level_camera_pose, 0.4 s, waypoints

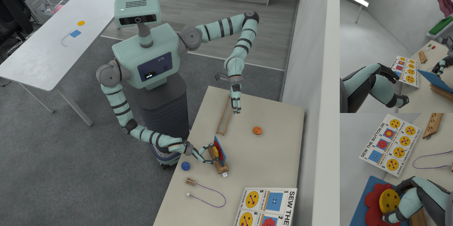R 105 1027 404, 96 0 29, 25 48 -84, 51, tips 12 4 104, 18 69 105, 4 68 105. L 204 855 550, 1 91 -42, -3 42 91, 42, tips 12 -12 104, 18 -67 105, 3 -66 105. Base. Camera 1149, -10 84 54, 99 12 0
R526757351596500529525548416051t500500500i500500500m500500500 L551714388501591458497542591042t500500500i500500500m500500500 B500500500

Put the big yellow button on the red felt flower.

R528757352596502529524547415036t502520498i499488499m500493499
